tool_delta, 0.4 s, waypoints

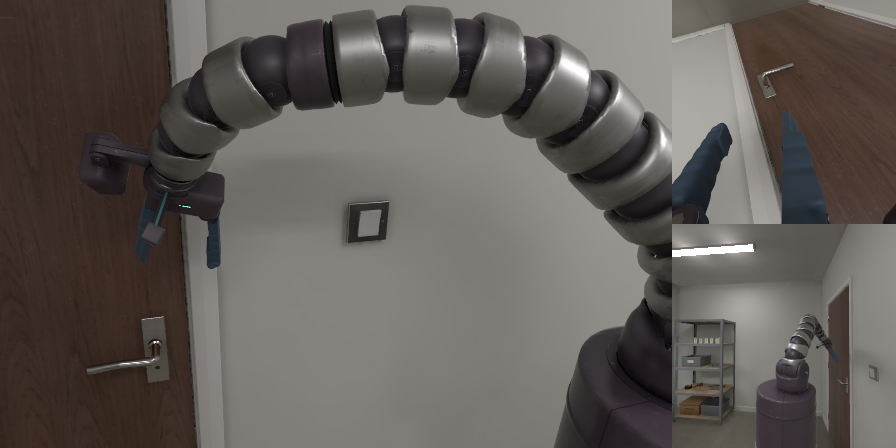R -273 376 751, -39 81 44, -91 -27 -30, 90. Camera 1657, 2 39 92, 100 -5 0

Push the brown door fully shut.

R514497478501501500526
